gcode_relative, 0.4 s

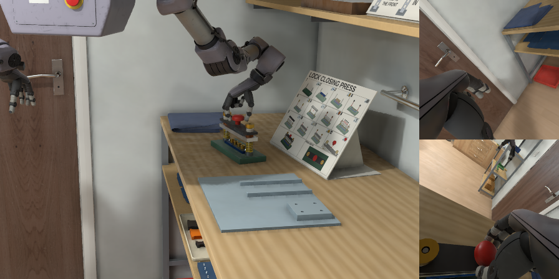R 547 -340 128, 1 0 -100, -10 99 0, 38, tips 15 23 125, 23 78 126, 5 75 125, -11 40 66, -27 38 60. L 321 340 175, 0 0 -100, -100 0 0, 96, tips 15 12 123, 26 -105 124, 5 -106 125, -16 -106 122, -40 -102 103. Base. Camera -1368 -649 589, 94 20 -27, 21 -98 1

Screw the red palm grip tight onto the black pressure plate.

T1 G91 G1 X0.2 Y1.2 Z-0.3 A-0.1 B0.0 C-17.0 S19.5
T1 M100 (thumb) 1.7 13.1 -4.1
T1 M100 (index) -0.9 -10.9 -2.2
T1 M100 (middle) 0.0 -10.4 -2.8
T1 M100 (ring) 0.5 0.0 -2.6
T1 M100 (little) -0.4 -0.1 -2.1
